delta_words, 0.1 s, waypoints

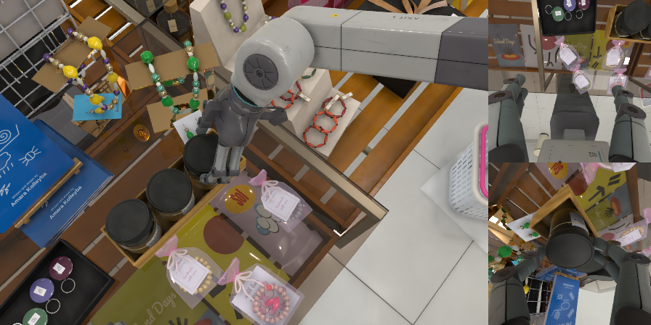R -52 652 260, -40 90 -16, 23 -7 -97, 71, tips 0 -45 146, 12 43 147, -12 44 146. L -182 500 -66, 0 100 0, 67 0 74, 126, tips 0 75 145, 12 -74 147, -12 -74 147. Camera 742, 1 94 35, 100 -1 0

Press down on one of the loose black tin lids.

R left 1 up 1 tipaway 1 tipright 2 close 15t500506500i500495500m500495500 L right 0 tipaway 0
